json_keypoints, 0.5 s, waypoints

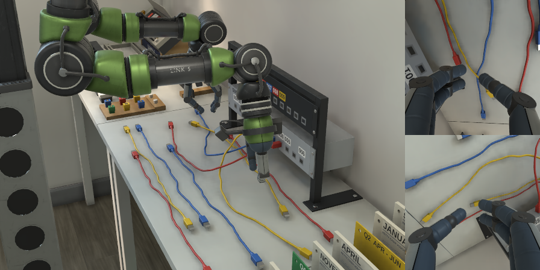R 355 -288 951, 17 25 -95, 26 92 29, 18, tips 0 -18 146, 12 17 147, -12 17 147. L 420 172 907, 23 -3 -97, -90 37 -23, 18, tips 0 18 146, 12 -17 147, -12 -17 146. Base. Camera -118 -1195 1527, 32 84 -43, 93 -37 -3
{"right": {"points": [334.3, -318.3, 1065.7, 350.3, -305.6, 945.9, 359.9, -270.6, 956.9], "thumb": [0.0, -18.0, 145.7], "index": [11.5, 17.1, 147.0], "middle": [-11.5, 17.0, 146.7]}, "left": {"points": [392.3, 175.4, 1023.3, 403.1, 179.3, 902.3, 437.4, 165.0, 910.9], "thumb": [0.0, 17.9, 145.8], "index": [11.5, -17.2, 146.5], "middle": [-11.5, -17.4, 146.4]}, "base": [0.0, 0.0, 0.000]}

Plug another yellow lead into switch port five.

{"right": {"points": [334.1, -318.3, 1065.7, 350.1, -305.7, 945.9, 359.8, -270.6, 956.9], "thumb": [0.0, -18.3, 145.5], "index": [11.5, 17.4, 147.1], "middle": [-11.5, 17.6, 146.9]}, "left": {"points": [401.7, 259.3, 1005.4, 406.0, 263.2, 884.0, 442.2, 271.8, 891.6], "thumb": [0.0, 17.8, 145.8], "index": [11.5, -17.3, 146.8], "middle": [-11.5, -17.7, 146.6]}, "base": [0.1, 0.0, 0.000]}
